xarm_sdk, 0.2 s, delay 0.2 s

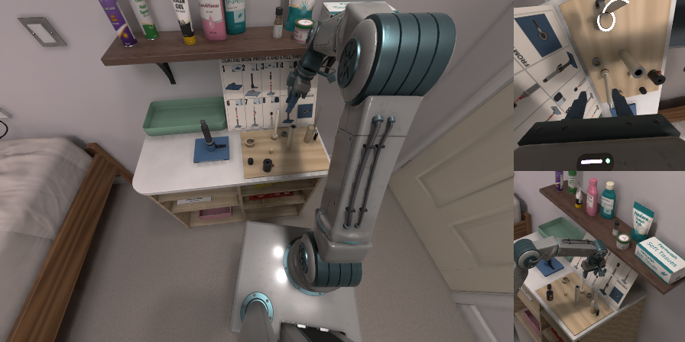R 582 104 874, -1 26 -97, -100 -2 1, 47. Camera -8 158 1305, 53 7 -84, 12 -99 0
arm.set_servo_cartesian([581.9, 104.4, 873.9, 179.6, 14.9, -88.7])
arm.set_gripper_position(363)

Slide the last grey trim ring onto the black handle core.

arm.set_servo_cartesian([584.1, 101.6, 782.8, 179.9, 14.9, -88.3])
